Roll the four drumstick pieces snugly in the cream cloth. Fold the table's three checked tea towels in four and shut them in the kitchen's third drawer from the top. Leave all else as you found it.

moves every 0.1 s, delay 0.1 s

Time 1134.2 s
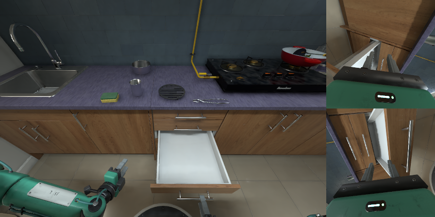C543 R541671277502535594500594465042e629632245 L450656313521541589506409541040e353598279 E500542

R500478499e500479500 L501478499e500479500
R500478500e500479500 L501478499e500479501
R501479500e500479500 L500479500e500479501
R501480499e500480501 L500480500e500479500
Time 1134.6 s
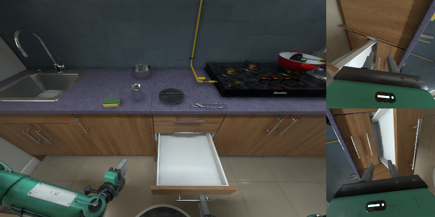C543 R541671277502535594500594465042e629632245 L451656313522541589506409541040e354599279 E500542

R500480499e499480501 L500480499e500480500
R500479499e499480500 L500478499e500479500
R500479500e500480500 L500478499e500479500
R500480500e500480500 L500480500e500480500
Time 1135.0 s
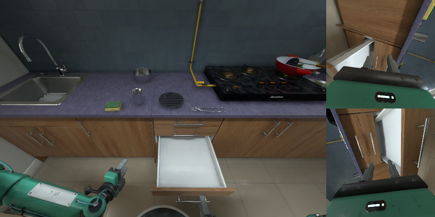C543 R541671277502535594500594465042e629632245 L450656313522541589506409541040e354598279 E500542

R500479499e500480500 L500480499e500480500
R500479499e500480500 L500478499e500479500
R500479499e500480500 L500478499e500479500
R500480499e500480500 L501479499e500480500
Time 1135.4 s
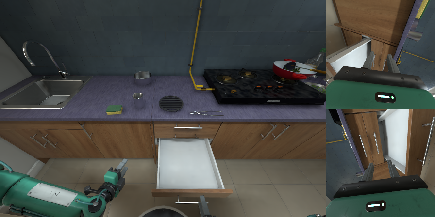C543 R541671277502535594500594465042e629632245 L450656313522541589506409541040e353598279 E500542

R500480499e499480500 L501480499e501480500
R500479500e500479500 L500479499e500479500
R501478500e500479500 L500478500e500478500
R501479499e500479500 L500479500e500479500
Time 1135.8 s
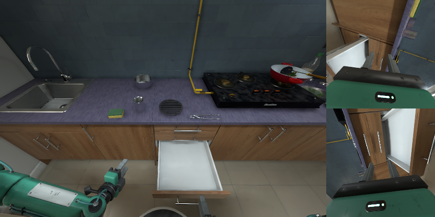C543 R541671277502535594500594465042e629632245 L450656313522541589506409541040e354599279 E500542

R500480499e499480501 L500480499e500480500
R500481499e499480501 L500481499e501480501
R500484499e499481501 L500484499e502481501
R500488499e499485500 L500488499e502486501
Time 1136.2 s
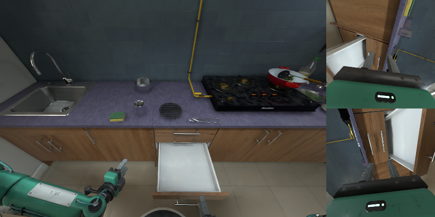C543 R541671277502535594500594465042e629632245 L450657313522541589506409540040e354599280 E500542

R500493500e499491500 L500493499e501492500
hold
hold
R499498502 L503499499500500500503
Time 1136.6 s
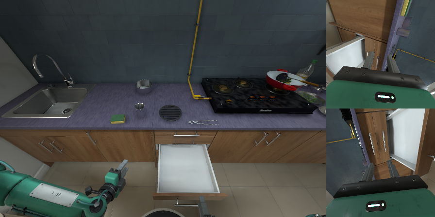C543 R541673277502535594500594465042e629633245 L450658313522541589506409541040e354601280 E500542

R494498516501499501500 L516504499502500500500
R489498531502497501503 L529511500503500500500
R486498540501496500500e495498524 L536515500504500500500e536536522
R486497541501496500500e494498526 L537515500504500500500e539535520
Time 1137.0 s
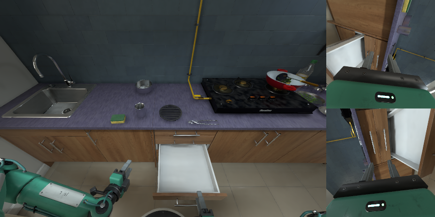C543 R537672288498533594500594467045e628633251 L460662313522537590506407537043e364611285 E500542

R485497540501496500500e494498524 L537515499504500500500e539533516
R485497540502496501500e494497523 L537515499503500500503e539531512
R485497540502496501500e493496523 L537515499503500500500e539529509
R487497538501497500500e494496521 L534514499503500500500e536526506
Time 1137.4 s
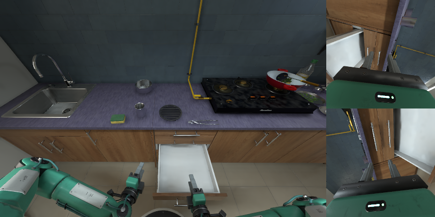C543 R532672304493531595501595469045e625632261 L474668313521533592506406533046e380624291 E500542

R492498523500498500500e496498513 L522508499503500500500
R496499507e499499505
R499499499 L500499499500500500500
hold
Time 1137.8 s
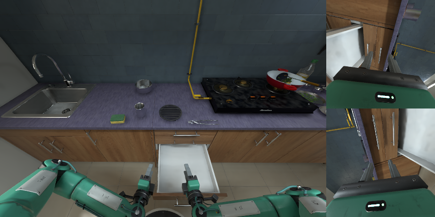C543 R529671312491531595502595469045e624632265 L482671312521530593506405530046e386628291 E500542

hold
hold
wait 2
R500499498
hold
